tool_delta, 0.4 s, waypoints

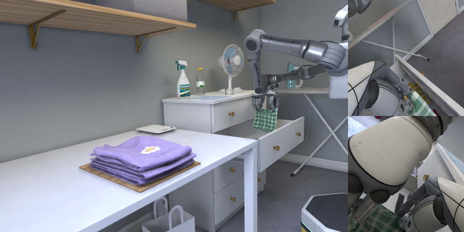R 600 267 1825, -2 100 -1, -82 -2 -58, 0, tips 18 47 133, 26 59 136, 4 56 134, -11 51 132. L 675 268 1752, 5 100 -3, -82 3 -58, 0, tips 19 -50 132, 27 -61 136, 6 -60 136, -12 -53 131. Base. Camera 539, -1 16 99, 100 5 0

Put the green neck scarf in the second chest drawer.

R471418570501500501500t504535479i493474487m501490494r500500500 L469420572500500501500t504468481i493525487m499513493r500500500
